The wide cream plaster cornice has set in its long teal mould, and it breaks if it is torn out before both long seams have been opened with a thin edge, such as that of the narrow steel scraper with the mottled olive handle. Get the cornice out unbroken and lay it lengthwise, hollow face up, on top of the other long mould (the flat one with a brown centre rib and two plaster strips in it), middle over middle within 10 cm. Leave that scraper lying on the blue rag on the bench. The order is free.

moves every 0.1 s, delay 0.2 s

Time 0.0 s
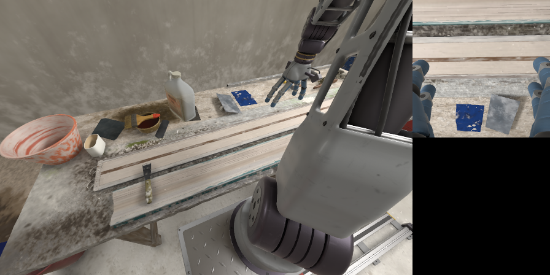C547 R588581385500600500407500462126t518426647i518574647m482574647r482426647e558472308

hold
R492502497t500504500i500496500m500496500r500504500
R480504491t500507500i500493500m500493500r500507500
R464506484t500510500i500490500m500490500r500510500
R450509478t500510500i500490500m500490500r500510500
R441511475t500509500i500490500m500490500r500510500
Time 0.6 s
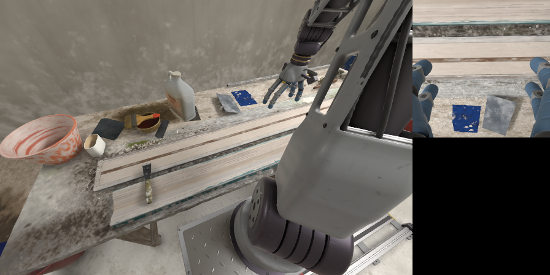C547 R583582382500600500407500463121t518432647i518568647m482568647r482432647e557471306

R439512473t500507500i500489500m500489500r500511500
R439511473t500505500i500489500m500489500r500511500
R439511473t500505500i500489500m500489500r500511500
R439511473t500506500i500489500m500489500r500511500
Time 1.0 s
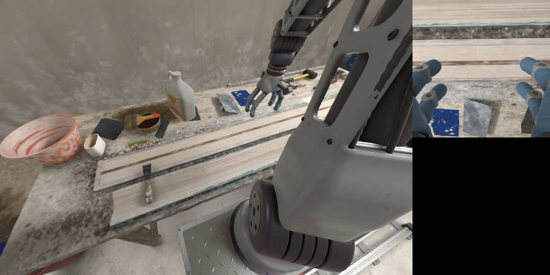C547 R559587372501600500407500462097t518443647i518555647m482555647r482445647e548467298

R439512473t500507500i500489500m500489500r500511500
R439511473t500508500i500489500m500489500r500511500
R438511474t500509500i500489500m500489500r500511500
R439511473t500509500i500495500m500495500r500505500
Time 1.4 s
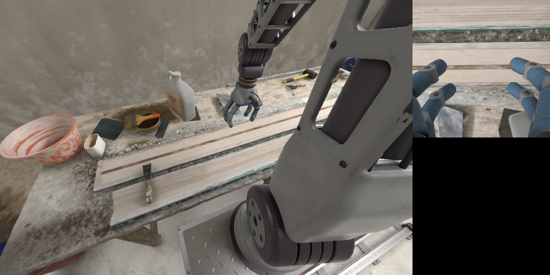C547 R534591360501600500407501463076t518450647i518542647m482542647r482458647e541465290

R439512472t500509500i500495500m500495500r500505500
R441511470t500509500i500496500m500496500r500504500
R442511469t500505500
R444511466t500505500
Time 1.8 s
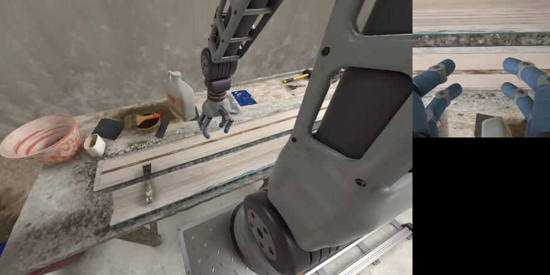C547 R509596348501600500407501463058t518461647i518535647m482535647r482465647e535465287

R444511464t500503499i500495499m500495499r500505499
R446511462t500507499i500490498m500490498r500510498
R448511459t500502500i500501500m500501500r500499500
R449511457
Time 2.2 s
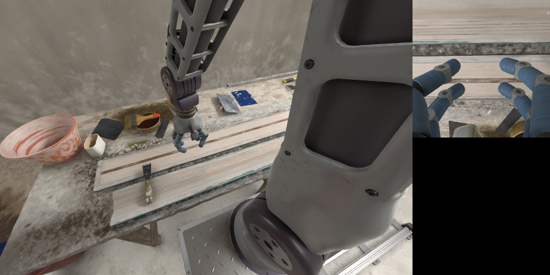C547 R486600333501600500407501463047t518467647i518530647m482530647r482470647e527466286

R450510455
R451511454t500499500r500498500
R451510454i500501500m500501500
R457509459
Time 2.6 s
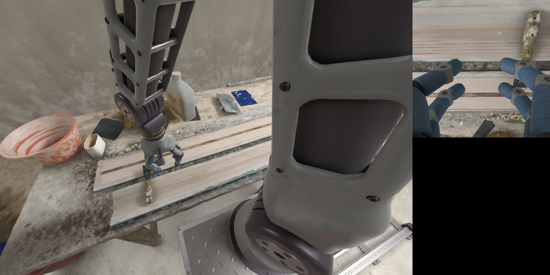C547 R466605315501600500407501463047t518469647i518531647m482531647r482469647e517467284

R466507468
R479505481
R490502492
hold
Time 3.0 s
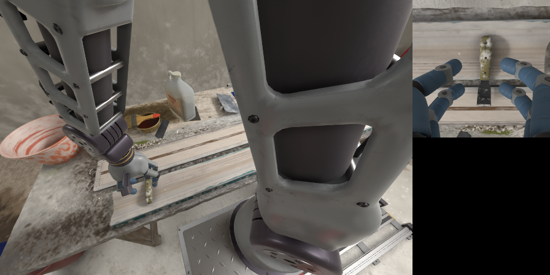C547 R451608299501600500407501462048t518468647i518532647m482532647r482469647e506470280

hold
R500503501500501501500
R501517504500502500500
R501532506500503500500
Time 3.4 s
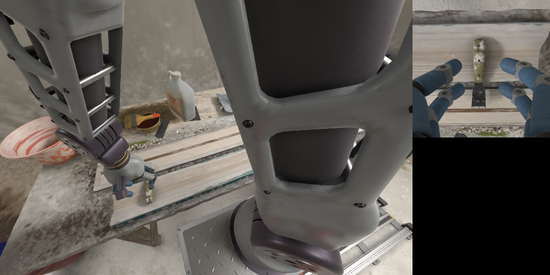C547 R449609298500600500407500463048t518468647i518532647m482532647r482469647e504471280

R501535506500503500500
R501528503
R500521502
R500517501
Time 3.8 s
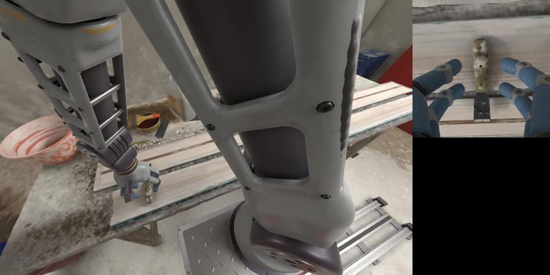C547 R450620300500600500406500466048t518468647i518532647m482532647r482469647e496475284

R500510500
hold
hold
R500500500
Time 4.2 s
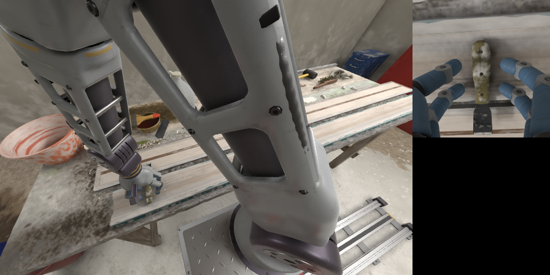C547 R450626300500600500406500466048t518468647i518532647m482532647r482469647e490478286

Rt500502500i500498500m500498500r500502500
R500501500t500505500i500495500m500495500r500505500
Rt500505500
R500501500t500505500i500494500m500494500r500505500
R500501500t500505500i500494500m500494500r500505500
R500502500t500505500i500494500m500494500r500505500
Rt500505500i500494500m500494500r500505500
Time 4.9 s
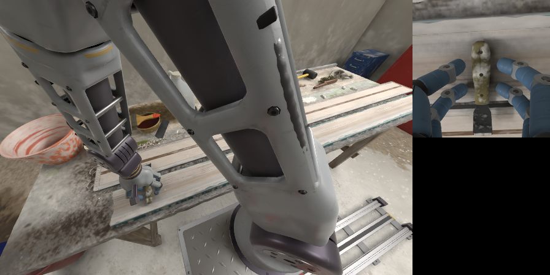C547 R450626300500600500406500466038t518474647i518527647m482527647r482473647e490479286

R500501500t500505500i500494500m500494500r500505500
R500501500t500505500i500494500m500494500r500505500
R500502500t500505500i500494500m500494500r500505500
Rt500503500i500494500m500494500r500505500
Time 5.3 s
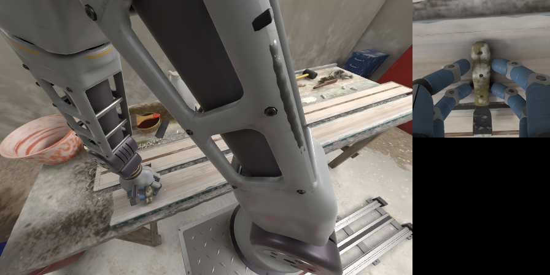C547 R450627300500600500406500466025t518480647i518520647m482520647r482479647e490479286

Rt500500499i500499500m500494500r500505500
R501501500t500500499m500493499r500500499
R501497500t500503499i500495498m500496498r500502499
R501492500t500513496i500480492m500482493r500517493
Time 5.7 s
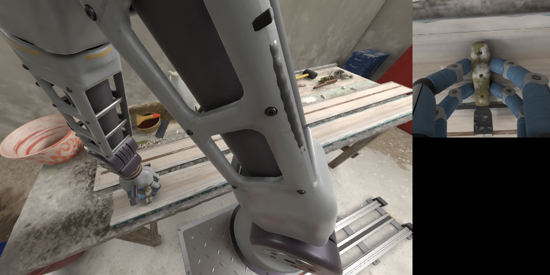C547 R450627300499600500406500466020t518482647i518518648m482518648r482483647e490479286

R499485497498500500500t500523490i500468483m500471485r500532484
R498480492495500500500i500469485m500472486r500531485
R497477486487500500500t500522490i500468483m500471485r500531484
R496476480480499500500t500524488i500465480m500467481r500534481
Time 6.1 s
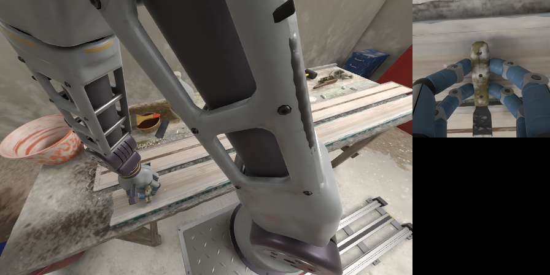C547 R450624300500600499406500466017t518483647i518516647m482516647r482484646e492477285

R494477477476498501500t500527486i500461477m500464478r500537478
R493478477475498501500t500528485i500460475m500462477r500538476
R493479479474498501500i500460476r500538477
R493480481474498502500m500463478
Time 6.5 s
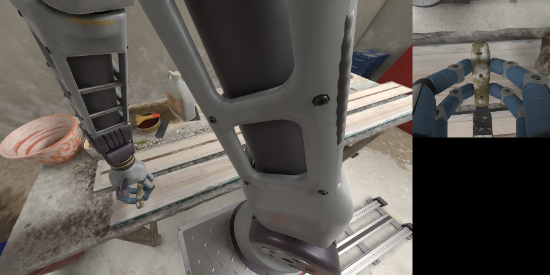C547 R448614292500597476406491466016t518484646i518516647m482515646r482484646e498475286

R494482483474498502500
R494483485474498501500
R493485487475498501500
R493487488475498501500
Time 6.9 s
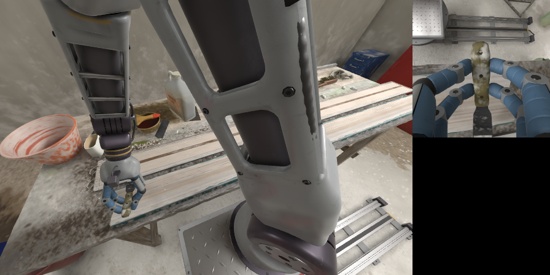C547 R446605283500582443408478469016t518484646i518516647m482515646r482485646e496477292

R494489489475498501500
R493491491475498501500
R493494492475498501500
R493496492475498501500
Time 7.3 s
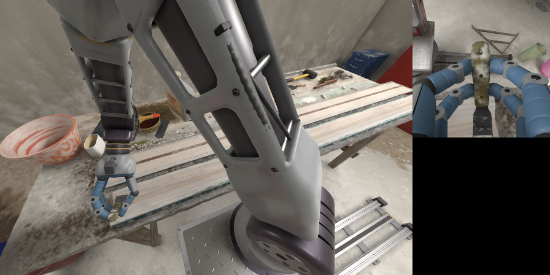C547 R443599277501558418409467476016t518484646i518516647m482515646r482485646e488484300

R495498493480499501500
R496499496485499501500
R498499498
R499500499497500500500
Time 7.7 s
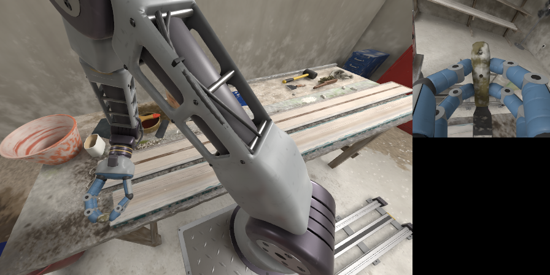C547 R440596273503528404409460486016t518484646i518516647m482515646r482485646e478495308

Rt500525488i500463479m500466481r500535480
Rt500520491i500470485m500473487r500528486
R500501500
R500507500
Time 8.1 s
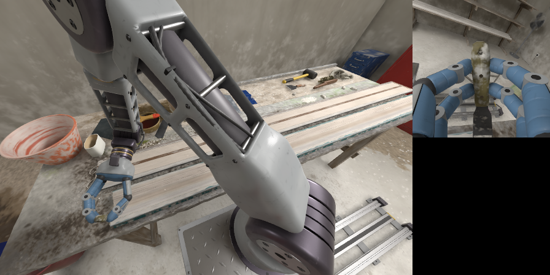C547 R440595272503521402410459488016t518484646i518516647m482515646r482485646e476498310

R501513499
R506514500
R512512502
R518509506
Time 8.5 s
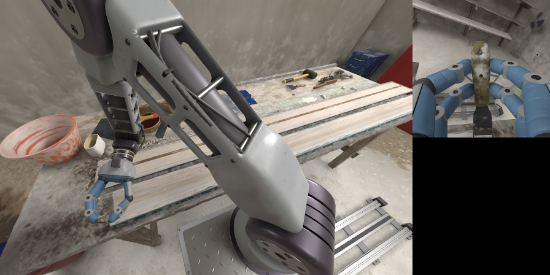C547 R440598272503521402410459488016t518484646i518516647m482516646r482484646e474500311

R523507508
R530506511t500522490i500468483m500469484r500528485
R536505513t501524488i500465480m500463479r500530483
R543504516t501527486i500462477m500458475r500531481
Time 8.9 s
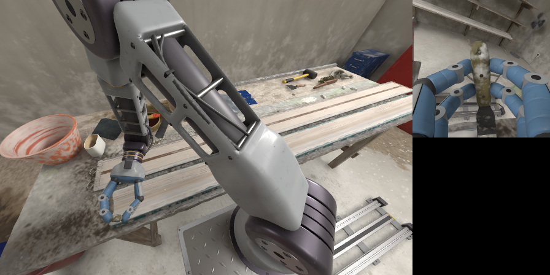C547 R446602274503521402410458489016t518484646i518516647m482518647r482487646e475501314

R548502518t501528485i500460476r500531481
R550502519
R550502519
R550502520
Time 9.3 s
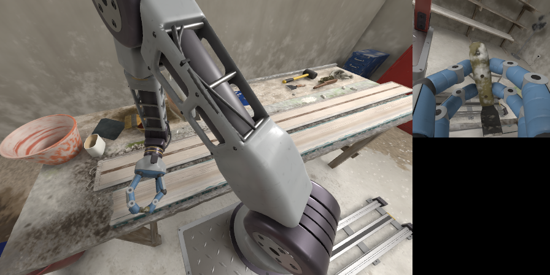C547 R463603280502520402411457489016t517484646i518516647m482520647r482489645e483500322

R551502520
R551502520
R551502520
R551501519
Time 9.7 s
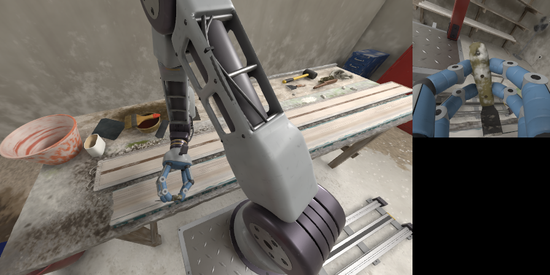C547 R483603288502520402411456489016t517484646i518516647m482520647r482489645e496498331

R550501519
R550502520
R550502520
R551502520
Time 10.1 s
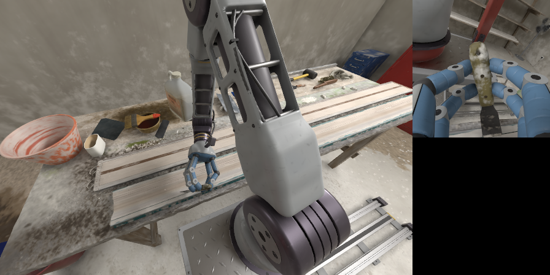C547 R503602296502520402411456489016t517484646i518516647m482520647r482489645e510497339

R551501520
R551501520
R547502518
R531502512t502527486i499460476m499457474r499530482
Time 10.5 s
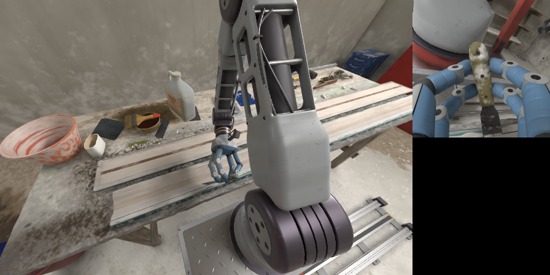C547 R523602304502520402411456489016t517484646i518516647m482520647r482489645e527497344

hold
hold
hold
R501501501501500497500 B500499500
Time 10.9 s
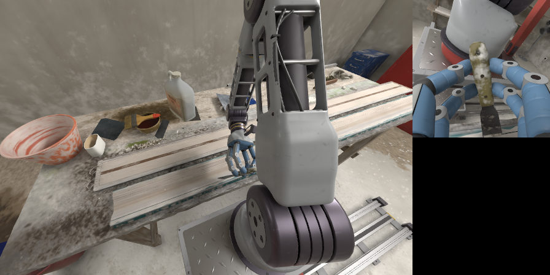C547 R536603309502520402411456489016t518484646i518516647m482520647r482489645e537498346

B500496500
B500492500
R501502502 B500488500
B500484500
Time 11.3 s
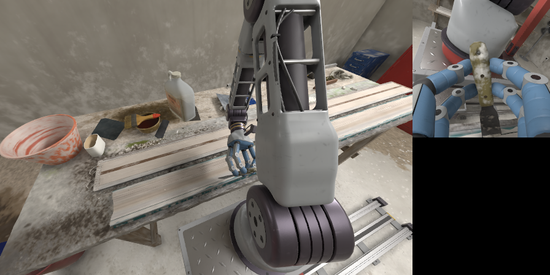C547 R536602309503521402411457488016t518484646i518516647m482520647r482489645e536498346

Ri499460476m499457474r499530483 B500479500
B500474500
R501502501 B499470500
B499467500
